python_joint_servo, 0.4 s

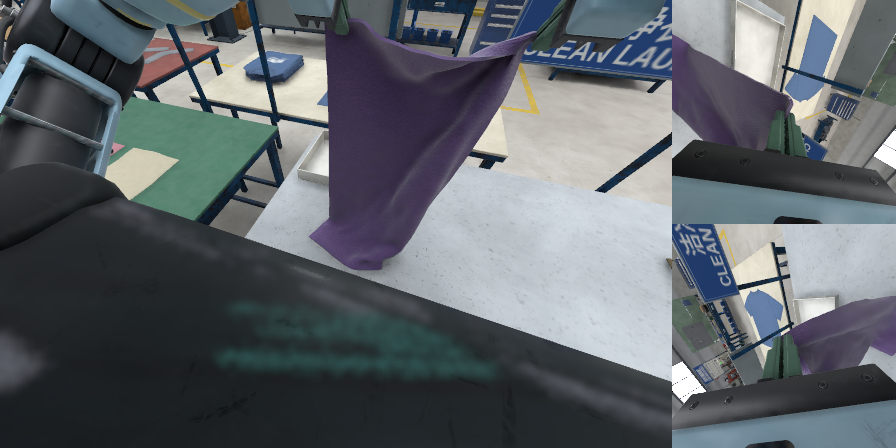R joints 114 27 -69 105 66 -101 -21, 500 -101 525, 73 1 -68, -68 -2 -73, 2. L joints 109 36 -63 109 65 -103 -27, 501 169 519, 72 0 -69, 69 0 72, 3. Torso joints 517. Base. Head 20 54. Camera 81 25 612, 55 20 -81, 34 -94 0
right.servo_j([1.997, 0.476, -1.205, 1.828, 1.148, -1.765, -0.365])
right.gripper.move(0.002)
left.servo_j([1.911, 0.631, -1.105, 1.902, 1.139, -1.793, -0.463])
left.gripper.move(0.003)
torso.move(0.517)
base.move(0.000, 0.000, 0.000)
head.move(0.349, 0.943)

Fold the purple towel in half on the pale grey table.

right.servo_j([2.056, 0.486, -1.185, 1.857, 1.061, -1.749, -0.372])
right.gripper.move(0.000)
left.servo_j([1.969, 0.636, -1.080, 1.924, 1.059, -1.774, -0.474])
left.gripper.move(0.000)
